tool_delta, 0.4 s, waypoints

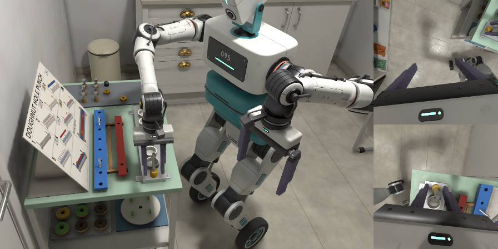R -59 929 868, 3 99 -17, -98 0 -19, 48. L 227 672 637, 0 100 0, -61 0 79, 128. Base. Camera 972, 4 64 77, 100 -6 0

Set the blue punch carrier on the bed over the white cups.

R505512405500496500508 L500500500 B500500500
